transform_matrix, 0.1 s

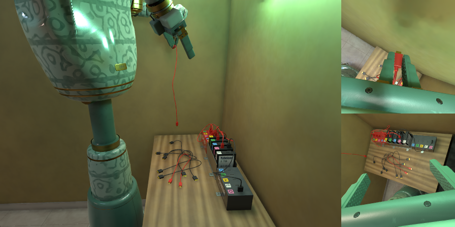R 371 21 690, 11 62 -78, 80 -52 -29, 110. L 18 652 693, -39 35 -85, 64 77 3, 15. Base. Camera 645 -542 700, -46 82 -34, 88 48 -2
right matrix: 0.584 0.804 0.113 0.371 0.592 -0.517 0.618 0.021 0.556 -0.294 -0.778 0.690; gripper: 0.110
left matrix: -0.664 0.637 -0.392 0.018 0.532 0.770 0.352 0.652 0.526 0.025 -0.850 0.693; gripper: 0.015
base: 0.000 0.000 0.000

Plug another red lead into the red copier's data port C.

right matrix: 0.584 0.804 0.113 0.372 0.592 -0.517 0.619 0.021 0.556 -0.294 -0.778 0.691
left matrix: -0.660 0.646 -0.383 0.018 0.536 0.763 0.362 0.655 0.526 0.034 -0.850 0.690; gripper: 0.000
